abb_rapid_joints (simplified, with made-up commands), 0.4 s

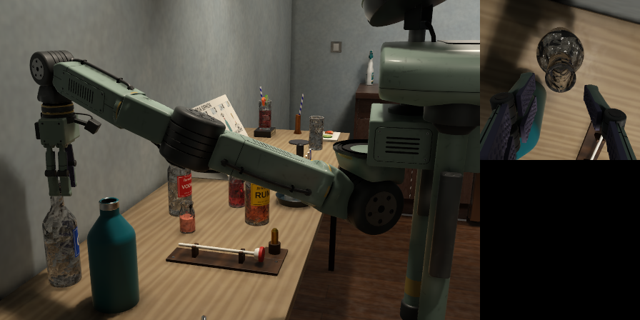R joints -34 112 87 53 -107 -106 -34, 851 61 233, -1 0 -100, 21 -98 0, 50. Torso joints 613. Base. Camera 218 948 558, 26 -93 -26, -96 -26 0
MoveAbsJ [-34.2,112.5,86.8,52.8,-106.8,-106.1,-34.0], v10, fine, tool0;
g_MoveTo 50.5;
Set_torso [613.0];
Set_base [0.0,0.0,0.0];

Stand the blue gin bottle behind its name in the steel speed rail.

MoveAbsJ [-31.1,110.3,88.6,47.7,-104.4,-104.4,-30.9], v100, fine, tool0;
Set_base [0.1,0.1,0.0];
